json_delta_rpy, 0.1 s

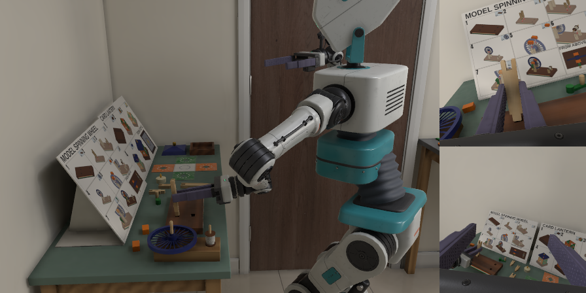R 361 -23 1191, 41 91 -7, 91 -41 -2, 128. L 391 489 846, 74 66 -14, 65 -75 -12, 23. Base. Camera -414 1242 1354, 61 -73 -31, -77 -64 -2

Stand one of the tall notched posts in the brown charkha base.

{"left": {"position": {"x": 1.1, "y": -0.1, "z": -0.7}, "rotation": {"roll": 0.1, "pitch": -0.4, "yaw": 0.0}, "grip": 0.00}}
